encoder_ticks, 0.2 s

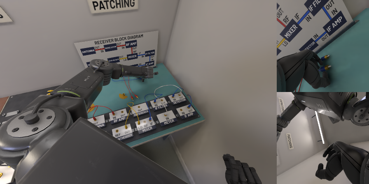R joints -51 11 17 135 158 -60 -154, 277 -187 1086, 91 42 8, -24 35 91, 12, tips 14 22 90, 14 57 91, 5 36 63, -8 34 55, -18 33 50. L joints 70 30 -100 63 37 -73 109, 637 295 853, 6 8 -99, -57 -81 -10, 13, tips 14 -21 90, 14 -57 91, 5 -37 62, -8 -34 56, -18 -33 50. Torso joints 786. Base. Head 29 53. Camera 117 36 1448, 53 29 -80, 48 -88 0
1473,2172,2237,3585,3840,1369,296,12,14,22,90,14,57,91,5,36,63,-8,34,55,-18,33,50,2844,2393,915,2770,2469,1222,3284,13,14,-21,90,14,-57,91,5,-37,62,-8,-34,56,-18,-33,50,786,0,0,2048,2373,2652

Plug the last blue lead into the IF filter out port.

1473,2172,2237,3585,3840,1370,296,12,14,21,91,14,57,91,5,36,63,-8,34,55,-18,33,49,2842,2390,915,2763,2467,1227,3283,13,14,-21,90,14,-57,91,5,-37,63,-8,-34,56,-17,-33,50,786,0,0,2048,2373,2652
